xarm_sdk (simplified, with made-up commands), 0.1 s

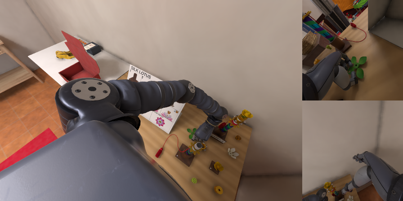R 509 -233 483, 37 64 -67, 90 -42 9, 96, tips 15 -12 123, 21 106 124, 4 106 125, -13 107 122, -28 104 102. L 459 56 -5, 0 0 -100, 99 15 0, 8, tips 17 -31 106, 18 -63 107, 6 -44 67, -10 -41 60, -21 -40 55. Base. Head 52 55. Camera 93 56 723, 35 45 -82, 79 -61 0
right.set_servo_cartesian([509.1, -232.9, 482.6, 172.7, -47.4, 70.2])
right.set_gripper_position(850)
right.move_thumb(14.9, -12.1, 123.1)
right.move_index(21.1, 105.6, 124.2)
right.move_middle(4.0, 106.3, 125.3)
right.move_ring(-12.5, 106.7, 121.6)
right.move_little(-28.1, 104.4, 102.2)
left.set_servo_cartesian([459.2, 56.2, -4.8, -180.0, -0.2, 98.7])
left.set_gripper_position(68)
left.move_thumb(17.1, -30.5, 106.1)
left.move_index(17.9, -62.6, 107.0)
left.move_middle(6.2, -43.7, 67.1)
left.move_ring(-9.7, -40.7, 60.3)
left.move_little(-21.2, -39.6, 54.5)
base.move(0.0, 0.0, 0.0)
head.move(52.1, 55.2)

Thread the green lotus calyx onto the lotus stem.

right.set_servo_cartesian([509.9, -232.7, 482.3, 172.8, -47.4, 70.1])
right.move_thumb(14.9, -12.0, 123.1)
left.set_servo_cartesian([460.0, 56.8, -1.0, -180.1, -0.2, 98.8])
left.set_gripper_position(49)
left.move_thumb(17.0, -31.3, 105.7)
left.move_index(17.8, -60.6, 106.9)
left.move_middle(6.1, -43.6, 66.8)
left.move_ring(-9.7, -41.7, 58.4)
left.move_little(-21.2, -40.6, 53.7)
